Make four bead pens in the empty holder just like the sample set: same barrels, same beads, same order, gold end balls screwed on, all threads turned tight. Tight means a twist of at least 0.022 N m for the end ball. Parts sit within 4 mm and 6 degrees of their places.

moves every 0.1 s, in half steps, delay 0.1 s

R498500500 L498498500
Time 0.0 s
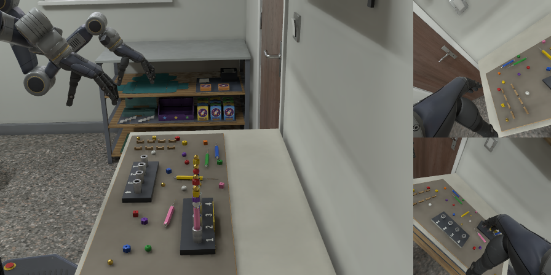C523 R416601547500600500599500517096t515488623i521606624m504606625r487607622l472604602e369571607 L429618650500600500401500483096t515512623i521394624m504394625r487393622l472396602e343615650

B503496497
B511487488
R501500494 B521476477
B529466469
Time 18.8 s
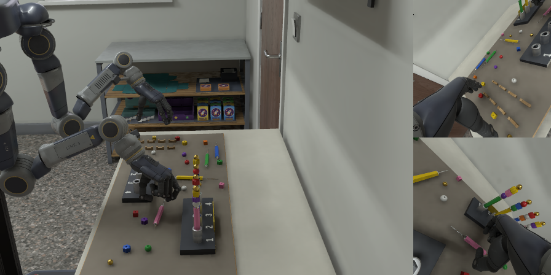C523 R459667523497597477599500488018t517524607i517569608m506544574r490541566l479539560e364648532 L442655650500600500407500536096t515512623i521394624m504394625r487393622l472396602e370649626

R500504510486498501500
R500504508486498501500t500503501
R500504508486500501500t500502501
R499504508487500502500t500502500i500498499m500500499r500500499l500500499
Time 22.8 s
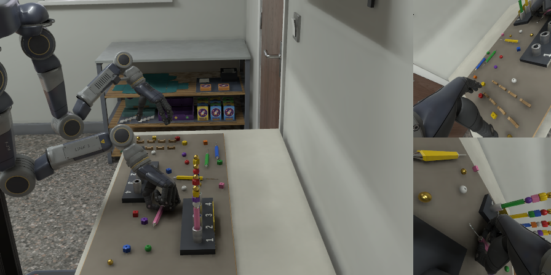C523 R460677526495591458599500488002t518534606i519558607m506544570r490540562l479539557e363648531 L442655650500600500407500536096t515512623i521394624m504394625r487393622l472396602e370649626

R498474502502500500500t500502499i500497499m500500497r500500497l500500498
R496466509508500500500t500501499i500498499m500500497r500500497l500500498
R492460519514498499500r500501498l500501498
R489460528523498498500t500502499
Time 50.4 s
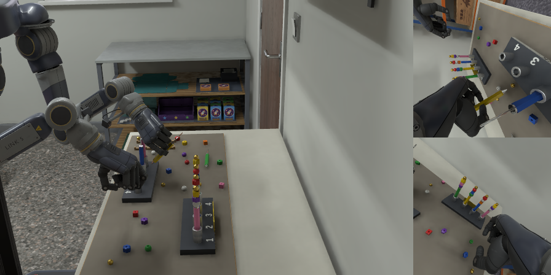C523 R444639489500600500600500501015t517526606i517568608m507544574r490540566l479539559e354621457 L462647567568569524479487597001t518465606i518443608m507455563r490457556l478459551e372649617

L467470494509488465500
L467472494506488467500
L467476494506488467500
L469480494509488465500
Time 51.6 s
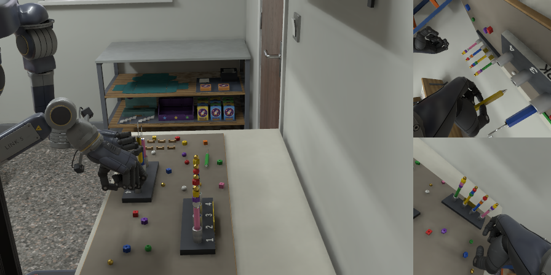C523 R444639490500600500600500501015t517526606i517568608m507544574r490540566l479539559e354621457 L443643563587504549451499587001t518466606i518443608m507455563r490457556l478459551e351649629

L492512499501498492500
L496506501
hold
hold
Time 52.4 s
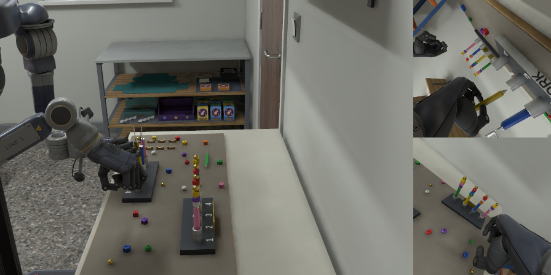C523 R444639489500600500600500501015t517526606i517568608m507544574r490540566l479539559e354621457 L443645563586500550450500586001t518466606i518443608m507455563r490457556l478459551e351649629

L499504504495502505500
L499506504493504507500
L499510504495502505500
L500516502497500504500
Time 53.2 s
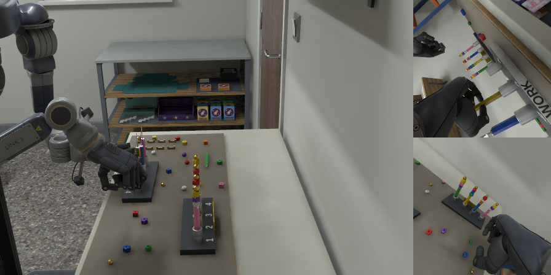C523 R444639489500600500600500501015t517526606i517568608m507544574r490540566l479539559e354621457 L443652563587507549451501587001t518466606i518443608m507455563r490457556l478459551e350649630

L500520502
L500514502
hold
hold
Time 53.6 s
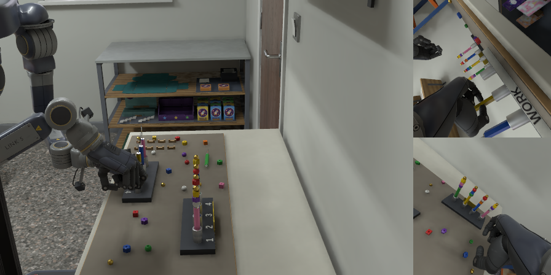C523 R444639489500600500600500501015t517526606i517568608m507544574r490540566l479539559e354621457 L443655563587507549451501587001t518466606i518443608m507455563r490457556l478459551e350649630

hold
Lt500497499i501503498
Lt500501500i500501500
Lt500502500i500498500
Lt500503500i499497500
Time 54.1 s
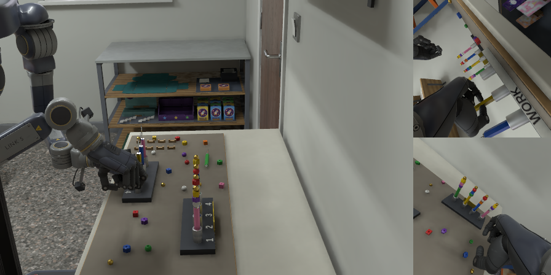C523 R444639489500600500600500501015t517526606i517568608m507544574r490540566l479539559e354621457 L443655563587507549451501587003t518467606i518443608m507455563r490457556l478459551e350649630

Lt500504501i499496500
Lt500507501i499492500m500501503r500501502l500501502
Lt500505501i499493500m500501506r500503503l501503503
Lt500503500r500501505l500502505
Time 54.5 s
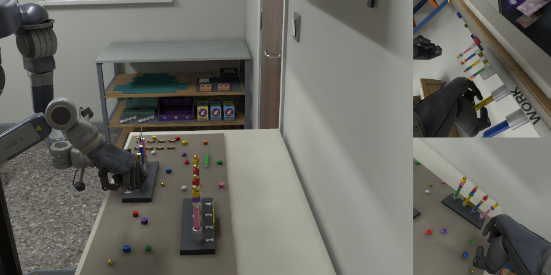C523 R444639490500600500600500501015t517526606i517568608m507544574r490540566l479539559e354621457 L443655563587507549451501587012t517473607i517435608m507456566r490458558l478460553e350649630

Lt500500499m500500506r500501503l500501503
Lm500500506r500500502l500500502
Lr500499503l501500502
Lr500499504
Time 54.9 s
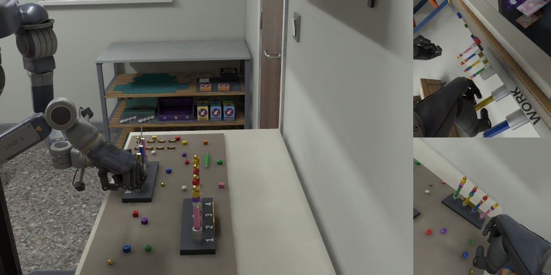C523 R444639490500600500600500501015t517526606i517568608m507544574r490540566l479539559e354621457 L443655563587507549451501587013t518473606i517433608m507457573r490459561l478461556e350649630

L494500501
L488500498r500500502l500500502
L483494493r500501501
L478484490
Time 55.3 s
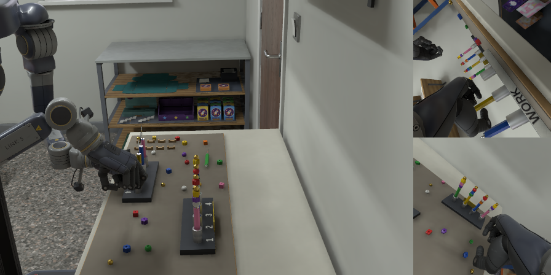C523 R444639490500600500600500501015t517526606i517568608m507544574r490540566l479539559e354621457 L441655562587507549451501587013t518473606i517433608m507456574r490458565l479461559e350649630

L478464490r500501501l500500501
L483442493498500500500r500501501
L495428503493498503500
L510422514489494506500
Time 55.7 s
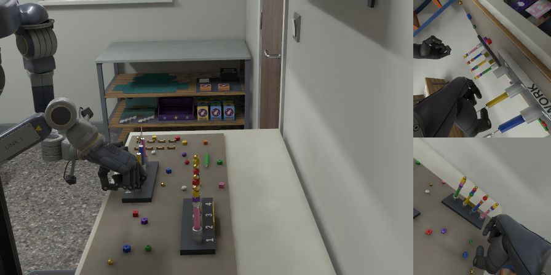C523 R444639489500600500600500501015t517526606i517568608m507544574r490540566l479539559e354621457 L438644561587509549451503587013t518473606i517433608m507456574r490460566l478461559e351649629

L524432523484490511500
L533452533479486514500
L538468538475484516500
L539482540472482517500
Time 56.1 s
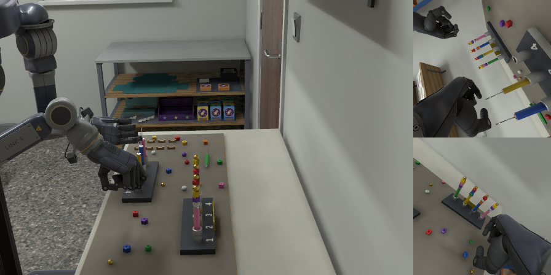C523 R444639489500600500600500501015t517526606i517568608m507544574r490540566l479539559e354621457 L445633567580526554442510581013t518473606i517433608m507456574r490460566l478461560e357650625

L539492540470482517500
L541500540470482517500
L541510542472482517500
L541518542472484517500
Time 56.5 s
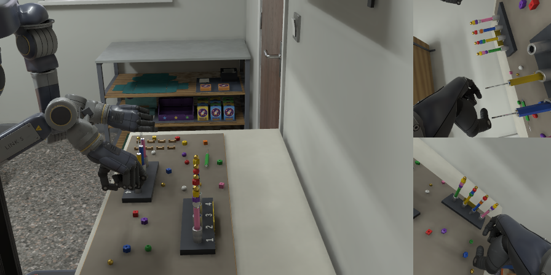C523 R444639489500600500600500501015t517526606i517568608m507544574r490540566l479539559e354621457 L454634576567548557429518569013t518473606i517433608m507456574r490460566l478461560e362650621

L541524542470484517500
L541530542471482515500
L541532542473482515500
L541532542472484517500
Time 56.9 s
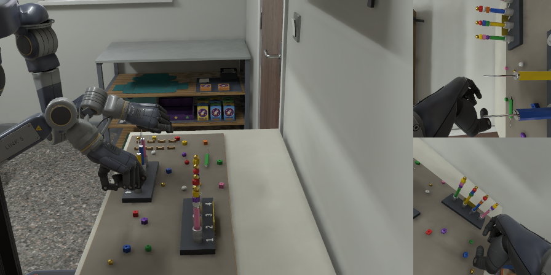C523 R444639490500600500600500501015t517526606i517568608m507544574r490540566l479539559e354621457 L463642585552568552419521554013t518473606i517433608m507456574r490460566l478461560e366650619

L541532542472484517500
L541534542472484517500
L541532542470482517500
L541532544470482517500
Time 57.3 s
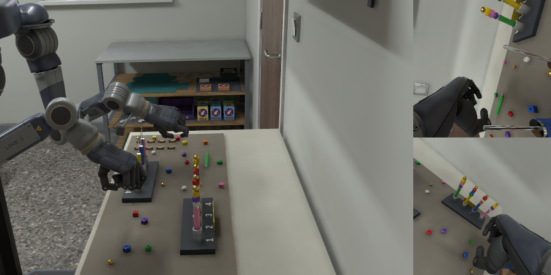C523 R444639490500600500600500501015t517526606i517568608m507544574r490540566l479539559e354621457 L472650593535584541410519538013t518473606i517433608m507456574r490460566l478461560e372649617

L541534544472484517500
L541534544472484517500
L541534544470482517500
L541534544471482515500
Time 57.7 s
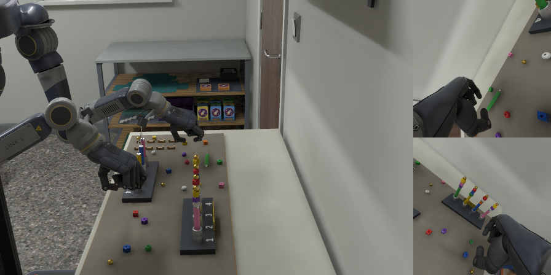C523 R444639490500600500600500501015t517526606i517568608m507544574r490540566l479539559e354621457 L481659602518595525403513522013t518473606i517433608m507456574r490460566l478461560e380646616

L541534544473484515500e540484493
L541534544473484515500
L535534539475486514500
L528536534481488513500
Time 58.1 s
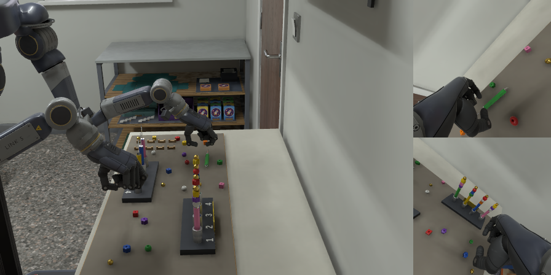C523 R444639490500600500600500501015t517526606i517568608m507544574r490540566l479539559e354621457 L489667611504600506400504508013t518473606i517433608m507456574r490460566l478461560e389643615

L518530522486492508500
L508522512493494503500
L501512506
L499504504
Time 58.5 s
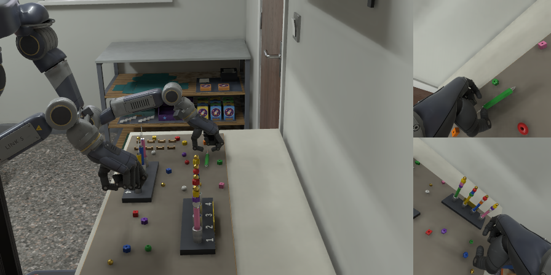C523 R444639490500600500600500501015t517526606i517568608m507544574r490540566l479539559e354621457 L492672613500600500400500504013t518473606i517433608m507456574r490460566l478461560e391641616

hold
hold
hold
L498504500
L496512499
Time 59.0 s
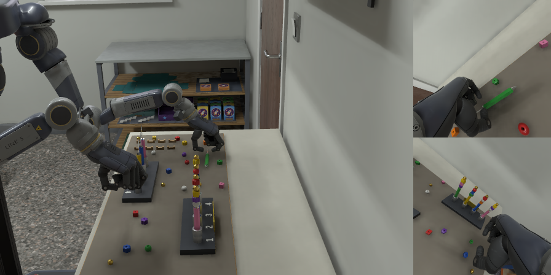C523 R444639490500600500600500501015t517526606i517568608m507544574r490540566l479539559e354621457 L492673613500600500400500504013t518473606i517433608m507456574r490460566l478461560e391642616

L496520501
L498524502498500500500
L498518502
L498512502
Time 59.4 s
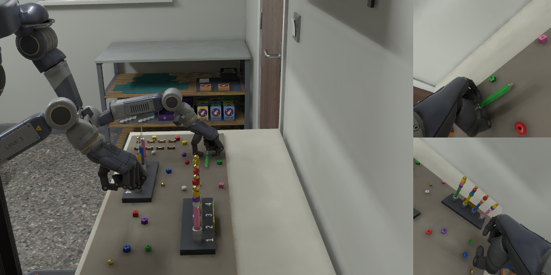C523 R444639490500600500600500501015t517526606i517568608m507544574r490540566l479539559e354621457 L492677613500600500400500504013t518473606i517433608m507456574r490460566l478461560e390642616

hold
hold
Lt500496500i500504500
Lt500495500i501505500
hold
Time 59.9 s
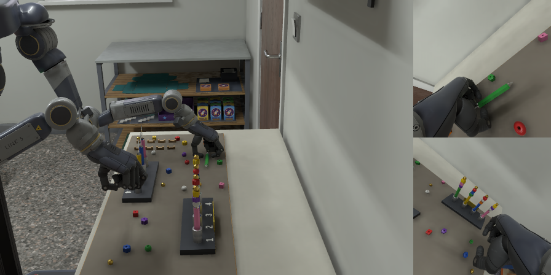C523 R444639490500600500600500501015t517526606i517568608m507544574r490540566l479539559e354621457 L492678613500600500400500504011t518472606i517435608m507456574r490460566l478461560e390642616

Lt500497500i501505500
Li500505500
hold
Lt500498500i500505500
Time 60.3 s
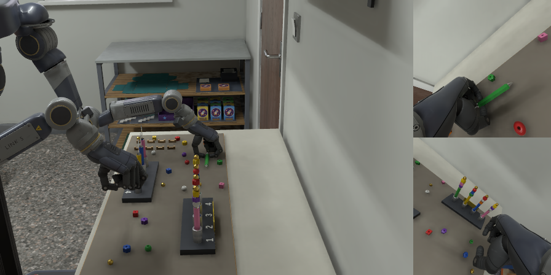C523 R444639490500600500600500501015t517526606i517568608m507544574r490540566l479539559e354621457 L492678613500600500400500504004t517468606i518440608m507456574r490460566l478461560e390642616

Lt500501500i500501500
Lt500498499i500502499m500500499r500500499l501500499
Lt501496497i501504497m500500497r500500497l501500497
Lt501495497i501505497
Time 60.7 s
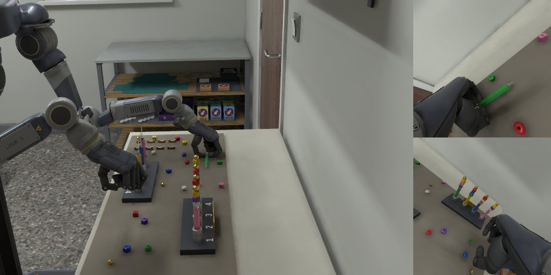C523 R444639490500600500600500501015t517526606i517568608m507544574r490540566l479539559e354621457 L492678613500600500400500504003t518467606i518442607m507456573r490460565l479461559e390642616

L500496502t501494498i501506498m500500497r500500497
L500490502m500500497r500500497l501499497
L498478500t500495498m500500497
L494466497502502498500t500494498i501506498m500500497r500500497
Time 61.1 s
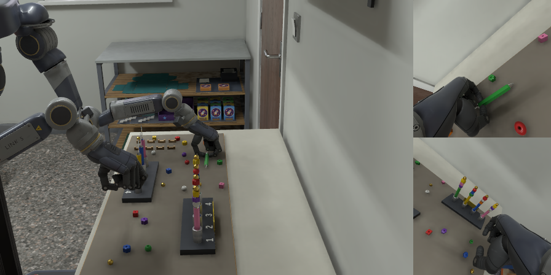C523 R444639490500600500600500501015t517526606i517568608m507544574r490540566l479539559e354621457 L492676613500600500400500504002t518466606i519443607m507456569r490460561l479460555e390642616

L488456488509506496500m500500497r500500497l500500498
L480452476516508493500
L471454462521512488500t500494497i501506497m500500497r500499497l500500498
L464458455525514484500
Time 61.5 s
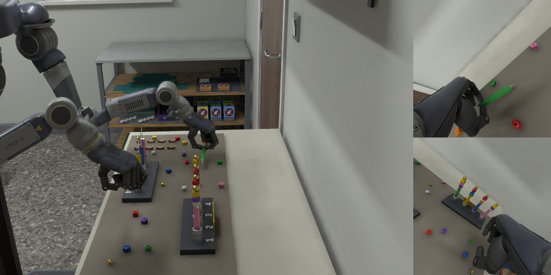C523 R444639490500600500600500501015t517526606i517568608m507544574r490540566l479539559e354621457 L488666608507599510401506510001t518466606i518443608m507456566r491460558l479460553e387644615

L462458452528516483500
L460458452530516483500m500499498r499499499l500499499
L460460452530516483500
L462460452528516483500
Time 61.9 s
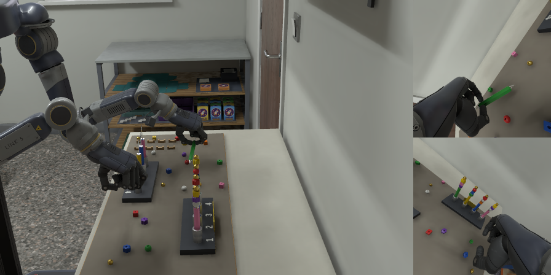C523 R444639490500600500600500501015t517526606i517568608m507544574r490540566l479539559e354621457 L480657598522593530404515524002t518466606i518443608m507455563r490458557l479459551e379646615

L460462452528516483500r500499499l500499499
L460464452530516483500
L462466452529516485500
L462470454527516485500
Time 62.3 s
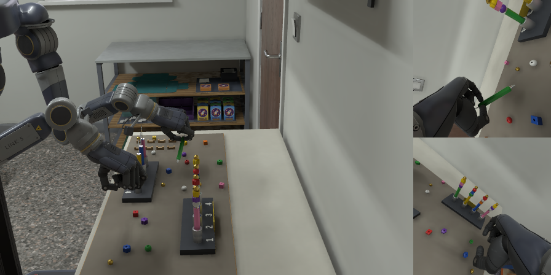C523 R444639489500600500600500501015t517526606i517568608m507544574r490540566l479539559e354621457 L473648588538580546411520540002t518466606i518443608m507455563r490458556l478458551e373648615

L460472454528516483500
L460472454530516483500
L460472454530516483500
L462474454528516483500
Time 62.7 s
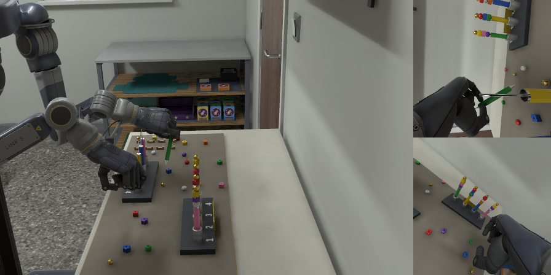C523 R444639490500600500600500501015t517526606i517568608m507544574r490540566l479539559e354621457 L465641578554563556419521555002t518466606i518443608m507455563r490458556l478458551e370649616

L462476454528516483500
L461478456530516483500
L461480456530516483500
L461482456530516483500
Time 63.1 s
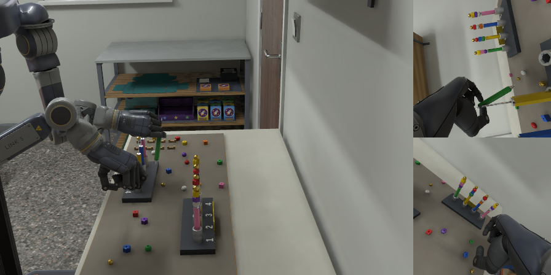C523 R444639489500600500600500501015t517526606i517568608m507544574r490540566l479539559e354621457 L457636567569541560430517569002t518466606i518443608m507455563r490458556l478458551e368649616

L461484456528516483500
L461490458528516483500
L461502458530516483500
L463512458528516483500
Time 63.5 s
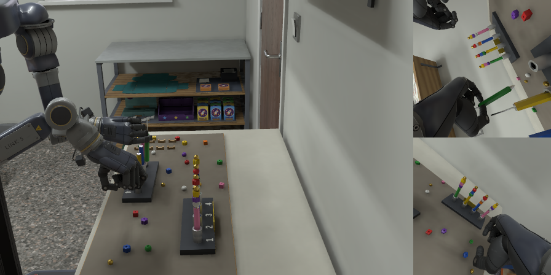C523 R444639489500600500600500501015t517526606i517568608m507544574r490540566l479539559e354621457 L449633557580518557441509580002t518466606i518443608m507455563r490458556l478458551e366649617

L467522461525514484500
L471530468523512488500
L479528480514510490500
L488518490507506495500
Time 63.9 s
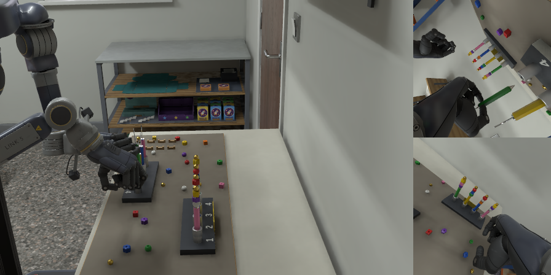C523 R444639489500600500600500501015t517526606i517568608m507544574r490540566l479539559e354621457 L443638550586501551449501586002t518466606i518443608m507455563r490458556l478458551e364650619

L496508499
L498502502
hold
hold
L500500502498500502500
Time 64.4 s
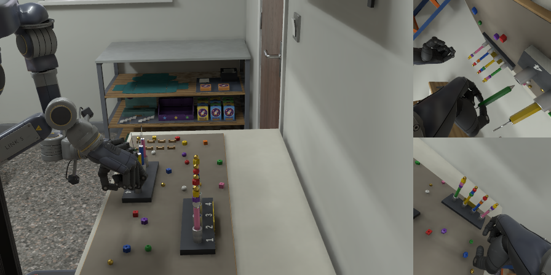C523 R444639489500600500600500501015t517526606i517568608m507544574r490540566l479539559e354621457 L443639549587500550450500587002t518466606i518443608m507455563r490458556l478458551e364650619

L500502502497500504500
L498504502495502507500
L498506502492502509500
L498514502495502507500
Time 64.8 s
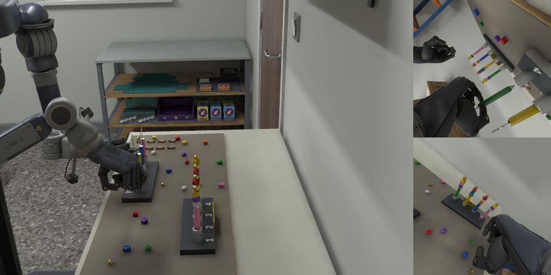C523 R444639489500600500600500501015t517526606i517568608m507544574r490540566l479539559e354621457 L443641549587506549451501587002t518466606i518443608m507455563r490458556l478458551e363650619

L498518502497502504500
L498522502
L500524502
L500526502
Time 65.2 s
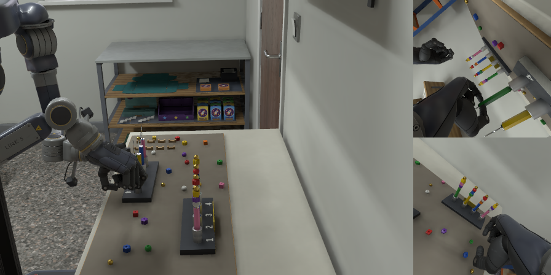C523 R444639490500600500600500501015t517526606i517568608m507544574r490540566l479539559e354621457 L443646549587508548451501587002t518466606i518443608m507455563r490458556l478458551e362650620

L498524502
L498520502
L498514502
hold
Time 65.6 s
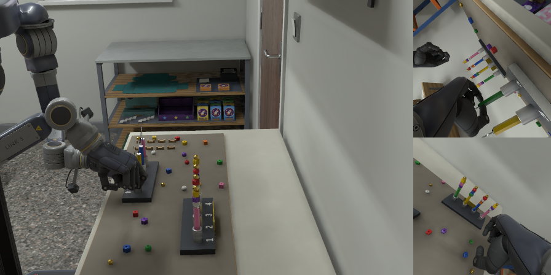C523 R444639489500600500600500501015t517526606i517568608m507544574r490540566l479539559e354621457 L443650549587508548451501587002t518466606i518443608m507455563r490458556l478458551e362650621

hold
hold
L498494502
L498490502
L500482502
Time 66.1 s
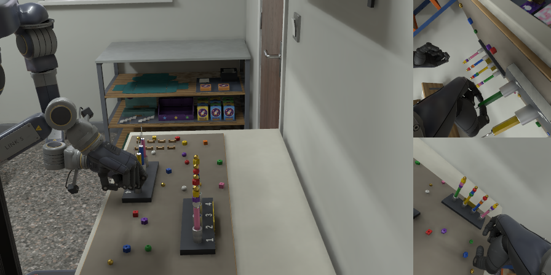C523 R444639490500600500600500501015t517526606i517568608m507544574r490540566l479539559e354621457 L443650549587508548451501587002t518466606i518443608m507455563r490458556l478458551e362650621

L500474502
L498470502
L498468502
L498470502
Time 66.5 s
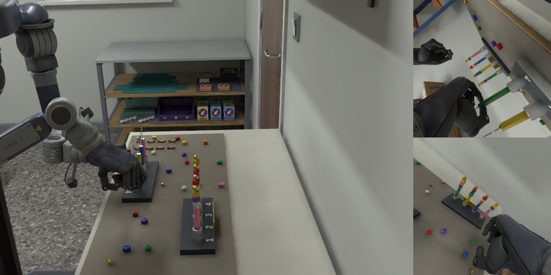C523 R444639489500600500600500501015t517526606i517568608m507544574r490540566l479539559e354621457 L443644549587508548452501588002t518466606i518443608m507455563r490458556l478458551e363650620

L498472502
L500480502
L500486502
hold
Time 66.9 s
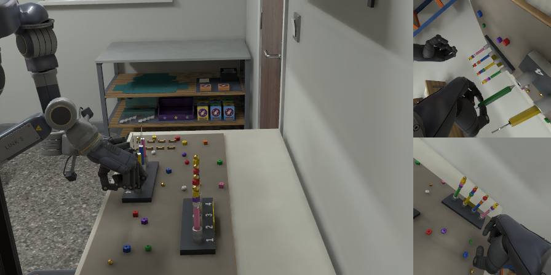C523 R444639489500600500600500501015t517526606i517568608m507544574r490540566l479539559e354621457 L443639549587508548452501587002t518466606i518443608m507455563r490458556l478458551e364650619

hold
hold
L498502502500500502500
L498506502499500504500
L500510502499500506500
